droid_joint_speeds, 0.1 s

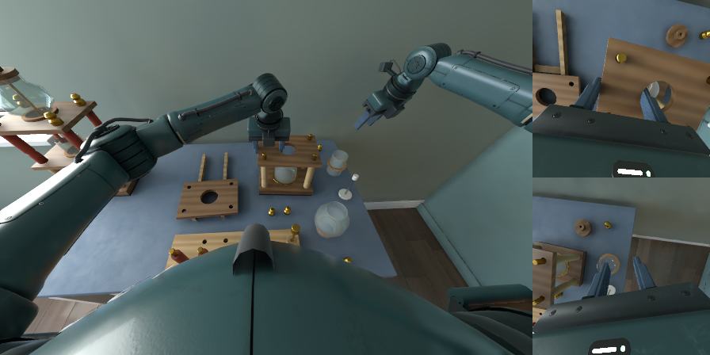R joints 91 55 -88 78 89 -72 3, 595 -348 203, 33 12 -94, 35 -94 0, 40. L joints 77 5 -76 76 61 -92 63, 538 -33 156, 26 -2 -97, -7 -100 0, 65. Torso joints 329. Base. Head -3 50. Camera 106 -4 532, 64 -3 -77, -5 -100 0

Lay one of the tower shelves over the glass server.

[-0.09, 0.03, 0.01, 0.25, -0.01, 0.08, -0.05, 0.32, 0.03, -0.02, -0.01, -0.03, 0.01, -0.05, -0.01, 0.23, 0.000, 0.000, 0.000, 0.00, 0.00, 0.00]
